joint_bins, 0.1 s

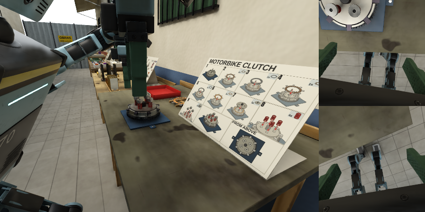R joints 156 35 -87 107 -56 102 -104, 414 -136 251, 0 0 -100, 0 -100 0, 110. L joints 149 40 -88 117 118 -98 79, 408 153 190, 0 0 -100, 0 -100 0, 110. Torso joints 336. Base. Camera 391 -409 307, 23 90 -36, 97 -24 1

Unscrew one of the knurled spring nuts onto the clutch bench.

128 128 128 128 128 128 128 255 128 128 128 128 128 128 128 255 128 131 128 126
